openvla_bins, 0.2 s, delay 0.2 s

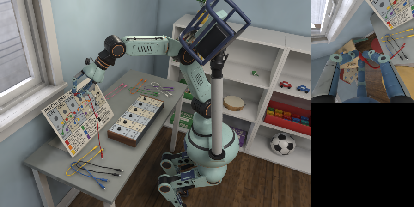R -324 -45 1071, -64 74 21, 75 55 37, 12, tips 0 -18 148, 10 3 146, -12 4 147. Base. Camera 1787, 7 -81 -58

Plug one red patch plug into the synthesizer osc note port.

128 128 128 128 128 128 0 128 128 128 128 128 128 128 128 128 128 128 128
